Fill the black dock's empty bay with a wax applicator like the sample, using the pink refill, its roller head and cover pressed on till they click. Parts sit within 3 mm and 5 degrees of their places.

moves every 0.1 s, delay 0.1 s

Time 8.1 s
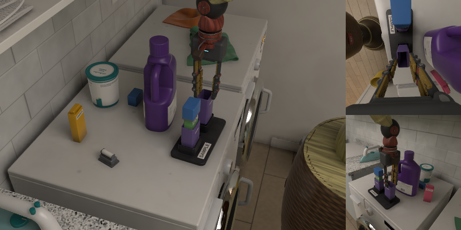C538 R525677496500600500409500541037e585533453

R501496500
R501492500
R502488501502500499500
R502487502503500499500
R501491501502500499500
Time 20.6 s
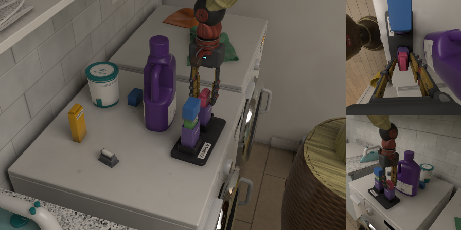C538 R524680493500600500409500541044e583534452

R501494501500500500510
R501489500
R500479498500499500500
R498471495500497500500
R491465488500492500500
R485465481499488500500
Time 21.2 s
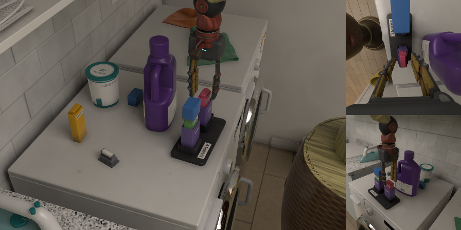C538 R522670492500600501407500537054e588530447

R479469477499485500500
R475475475500482500500
R472482475500481500500
R470489477499481500500
R468495479499482500500
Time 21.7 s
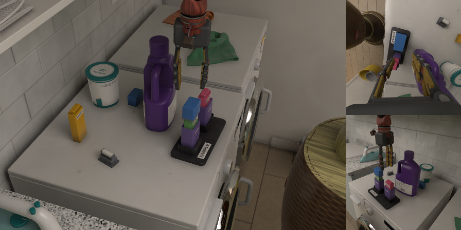C538 R509657479500600501400500507054e587528442

R466501482499482500500
R464508483499481500500
R463513485499481500500
R463518486499482501500
R463522487500482501500
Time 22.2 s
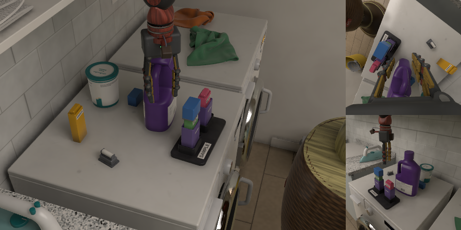C538 R488661469501600500404501471054e570535442

R464526488500481501500
R464529489499481501500
R465532489499482501500
R466534489500482502500
R467535490500482502500
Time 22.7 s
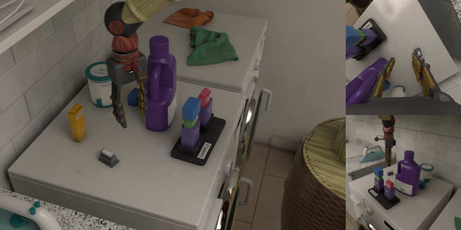C538 R468678463502600500420501440054e550550443

R470534490500483501500
R476530492500486501500
R483525494500490502500
R491516497500494502500
R497507499500497502500
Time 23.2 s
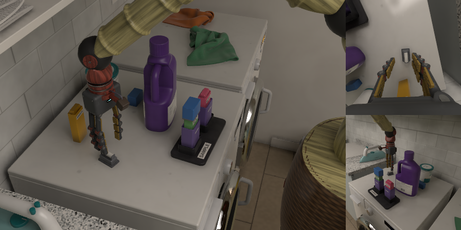C538 R454695458501600500438501421054e537563442

R500501501
R501499501
hold
hold
hold
hold
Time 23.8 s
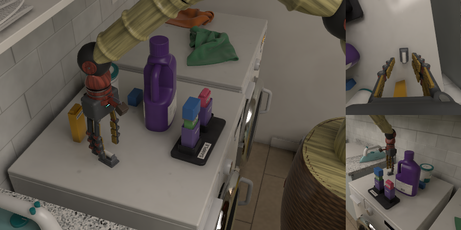C538 R453696458500600500439500420054e537563442

hold
R501508499500500500480
R501519497
R501523498
R500519499
R502510500
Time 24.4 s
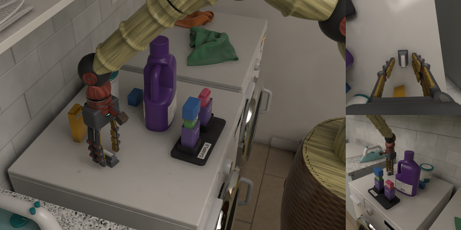C538 R453705457501600500439501420052e533569442

hold
hold
R502498500499500500474
hold
hold
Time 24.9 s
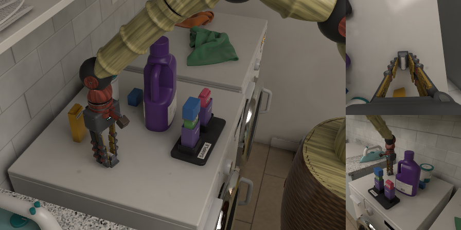C538 R453706457500600500440500420026e533569443

hold
hold
hold
hold
hold
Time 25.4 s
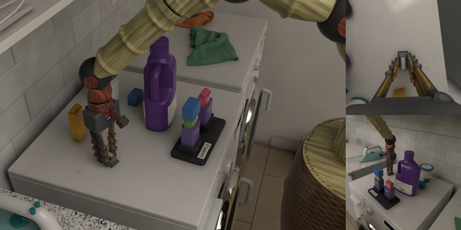C538 R453706457500600500439500420025e533569443

R502495500
R504491501500501500500
R508481503500504500500
R514473505500507500500
R522465507500511501500
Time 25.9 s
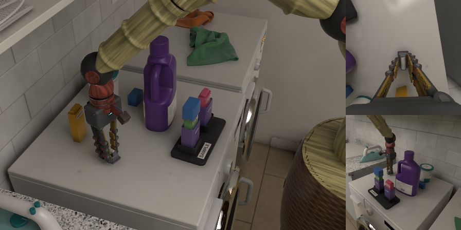C538 R456699458500600500435500424025e537563443

R528461508500514500500
R531459510500516499500
R532461511500518499500
R533463512500518499500
R534464512500518499500
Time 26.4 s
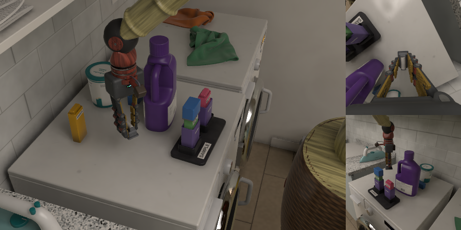C538 R472679463499600500415499447025e555546443

R534465513500518499500
R535465514500518499500
R535467515500518499500
R535470516500518499500
R535474519500518499500
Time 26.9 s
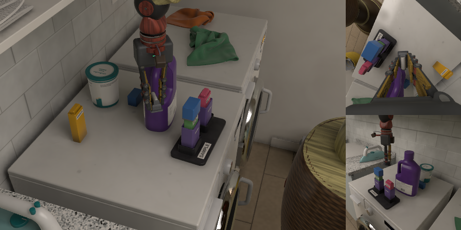C538 R491662471499600500402499479025e574534443

R535478520500518499500
R536484522500518499500
R536490523501518499500
R535496525501518499500
R534502527500518499500
